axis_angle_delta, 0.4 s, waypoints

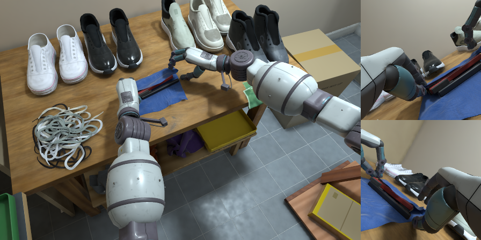R 942 -87 801, 46 45 -77, 61 47 64, 42, tips 21 26 153, 30 89 154, 6 89 154. L 921 122 796, 65 -12 -75, -75 8 -66, 0, tips 21 -51 154, 30 -66 155, 6 -60 154. Base. Camera 310 220 1495, 50 -25 -83, -43 -90 1

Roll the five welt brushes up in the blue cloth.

right position: -0.4 1.2 -0.2; gripper: 4.3; thumb: 0.0 0.0 0.0; index: 0.0 -0.1 0.0; middle: 0.0 0.0 0.0
left position: 0.0 0.0 0.0; thumb: 0.1 -1.7 -0.6; index: -0.1 1.2 -0.5; middle: 0.0 0.5 -0.2
